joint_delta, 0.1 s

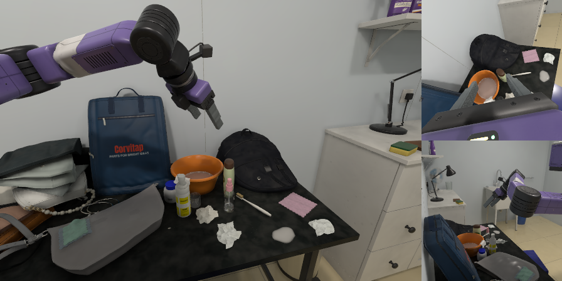R joints -4 96 75 125 118 90 -61, 668 -430 326, 49 -45 -74, -80 -57 -18, 76. Torso joints 346. Camera 136 -315 470, 91 -21 -36, -23 -97 -1

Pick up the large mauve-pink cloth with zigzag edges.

R555480533449527475500492
